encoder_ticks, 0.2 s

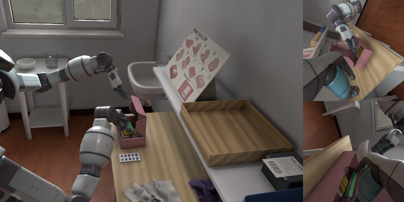R joints 76 11 -54 109 28 -67 -39, 727 205 851, 72 2 -69, -3 100 0, 54, tips 20 8 153, 21 108 154, 9 56 78. L joints 56 58 -3 102 91 -76 -83, 733 441 917, 57 2 -82, -4 100 0, 10, tips 22 -37 153, 24 -79 155, 9 -55 93. Torso joints 347. Base. Camera 512 -977 1746, 23 83 -51, 97 -22 8
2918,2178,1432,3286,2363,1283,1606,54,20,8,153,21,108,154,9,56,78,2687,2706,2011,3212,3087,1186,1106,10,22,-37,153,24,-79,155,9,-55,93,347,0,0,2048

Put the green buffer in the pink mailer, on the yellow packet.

2905,2182,1427,3274,2361,1301,1602,39,20,20,153,22,96,154,9,56,78,2686,2706,2012,3212,3088,1187,1105,9,22,-37,153,24,-79,155,9,-54,92,347,0,0,2048
